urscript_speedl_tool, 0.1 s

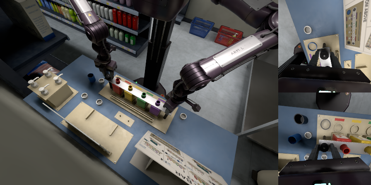R -159 593 493, 0 100 0, 93 0 -37, 38. L 189 594 277, -1 100 0, -73 0 -68, 38. Base. Camera 719, 4 84 54, 100 -4 0

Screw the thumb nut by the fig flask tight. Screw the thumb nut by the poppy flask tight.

speedl(in_tool([0.000, 0.000, 0.000, -0.03, -0.03, -1.95]), a=5) # right
rq_move(167) # right
speedl(in_tool([0.000, 0.000, 0.000, 0.03, 0.01, -1.99]), a=5) # left
rq_move(167) # left
set_base([0.000, 0.000, 0.00])
